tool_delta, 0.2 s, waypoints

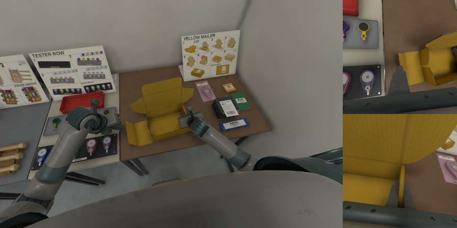R 74 742 475, -23 64 73, 95 -1 31, 9. L -261 656 326, 18 93 33, 92 -28 28, 0. Base. Head -12 58. Camera 763, 0 85 53, 100 0 0

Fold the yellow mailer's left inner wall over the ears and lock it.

R488502515497509503495 L503465525518510503500
